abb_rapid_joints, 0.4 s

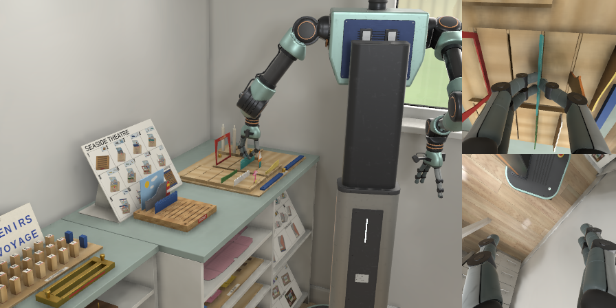R joints -58 6 126 4 -67 -16, 94 -254 70, 0 0 -100, 94 34 0, 126, tips 0 -75 146, 12 74 147, -12 74 147. L joints -10 36 88 30 -77 71, 367 472 64, 3 10 -99, -33 -94 -10, 0, tips 0 6 145, 12 -7 146, -12 -7 147. Torso joints 917. Base. Camera -2002 230 882, 94 13 -32, 13 -99 0
T_ROB_R: MoveAbsJ [-58.2,6.2,125.6,3.6,-67.2,-16.0], vmax, fine, tool0;
T_ROB_R: g_MoveTo 126.1;
T_ROB_R: Set_thumb [0.0,-74.9,145.6];
T_ROB_R: Set_index [11.5,73.7,146.7];
T_ROB_R: Set_middle [-11.5,73.7,146.7];
T_ROB_L: MoveAbsJ [-9.8,35.6,87.9,30.0,-76.5,70.6], vmax, fine, tool0;
T_ROB_L: g_MoveTo 0.0;
T_ROB_L: Set_thumb [0.0,6.5,144.6];
T_ROB_L: Set_index [11.5,-6.9,146.0];
T_ROB_L: Set_middle [-11.5,-6.9,146.7];
Set_torso [917.4];
Set_base [0.0,0.0,0.0];

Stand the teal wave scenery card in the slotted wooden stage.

T_ROB_R: Set_index [11.5,73.6,146.8];
T_ROB_R: Set_middle [-11.5,73.6,146.8];
T_ROB_L: MoveAbsJ [-11.7,40.6,91.2,34.2,-76.7,64.6], vmax, fine, tool0;
T_ROB_L: Set_thumb [0.0,-23.5,124.6];
T_ROB_L: Set_index [11.5,16.1,132.6];
T_ROB_L: Set_middle [-11.5,18.7,131.6];
Set_base [0.1,0.0,0.0];
